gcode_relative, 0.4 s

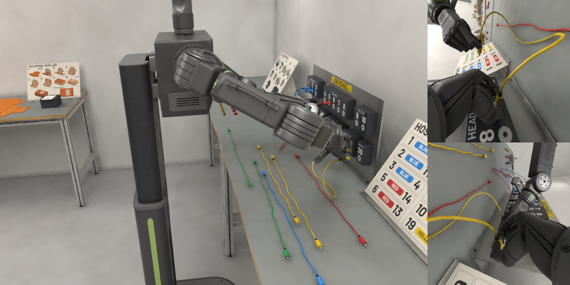R 577 -73 121, 63 5 -77, 0 100 7, 3, tips 13 27 90, 16 48 92, 6 37 54, -8 35 49, -18 34 44. L 641 55 91, 66 -6 -75, 2 100 -7, 3, tips 14 -27 90, 16 -48 92, 6 -37 53, -8 -36 47, -18 -35 43. Base. Camera 35 -1188 687, 7 92 -38, 99 -10 -5

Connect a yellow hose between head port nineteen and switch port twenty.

T1 G91 G1 X-0.3 Y-0.1 Z0.1 A0.0 B0.0 C0.0 S0.0
T2 G91 G1 X5.0 Y0.9 Z0.7 A0.0 B0.0 C0.0 S0.0
T2 M100 (thumb) 0.8 -5.2 -4.9
T2 M100 (index) 1.0 5.0 -5.9
